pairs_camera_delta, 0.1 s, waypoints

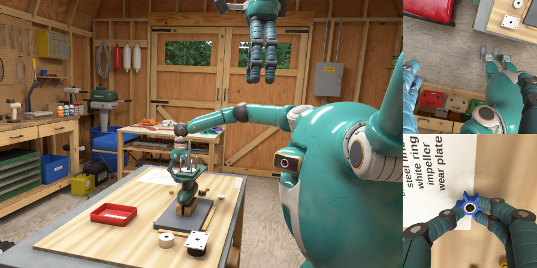R -108 212 1391, -6 98 16, 99 8 -11, 12, tips 0 -15 145, 12 15 147, -12 13 146. L 100 -107 532, -5 98 17, 4 -17 98, 126, tips 0 75 145, 12 -74 147, -12 -74 147. Base. Camera 485, 5 -98 -17

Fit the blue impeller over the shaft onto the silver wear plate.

R: position x=+1 y=-4 z=-1 rotation rx=+0.4 ry=+0.3 rz=+0.2 grip=-12 thumb thumb_x=+0 thumb_y=+26 thumb_z=-13 index index_x=+0 index_y=-21 index_z=-10 middle middle_x=+0 middle_y=-19 middle_z=-9 | L: position x=+0 y=+0 z=+0 rotation rx=+0.0 ry=+0.1 rz=-0.1 | base forward=+0 left=+0 turn_left=+0.0
